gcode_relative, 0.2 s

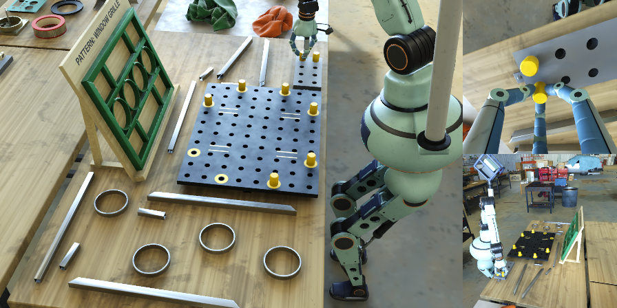R 283 -355 48, 0 0 -100, 74 68 -1, 18, tips 0 -16 145, 15 9 145, -15 9 145. Base. Camera 292 1416 1098, 11 -74 -67, -99 -14 -1

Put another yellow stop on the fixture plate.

G91 G1 X0.0 Y0.0 Z11.5 A0.0 B0.0 C0.0 S3.2
M100 (thumb) 0.0 -1.3 0.4
M100 (index) 1.7 0.9 0.6
